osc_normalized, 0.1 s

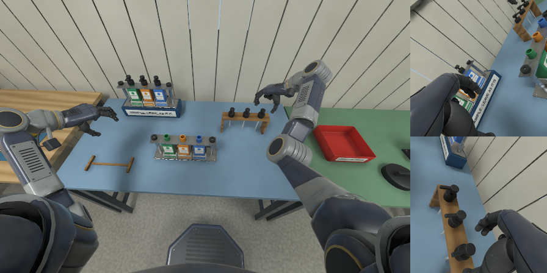R 665 -253 184, 0 0 -100, 67 75 0, 67, tips 15 6 124, 24 88 126, 7 87 125, -10 40 66, -21 39 59. L 472 412 225, 34 -8 -94, -73 61 -31, 70, tips 15 -4 124, 24 -89 126, 6 -89 125, -10 -40 66, -21 -39 60. Base. Camera 108 5 662, 60 3 -80, 5 -100 0

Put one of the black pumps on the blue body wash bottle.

[0.001, 0.003, -0.051, 0.000, 0.000, 0.000, 0.07, 0.000, 0.010, 0.000, 0.000, -0.013, 0.000, 0.000, -0.015, 0.000, 0.000, 0.000, 0.000, 0.000, 0.000, 0.000, 0.000, 0.000, 0.000, 0.000, 0.000, 0.000, -0.47, 0.000, 0.000, 0.000, 0.000, 0.000, 0.000, 0.000, 0.000, 0.000, 0.000, 0.000, 0.000, 0.000, 0.000, 0.000, 0.000, 0.000, 0.000]
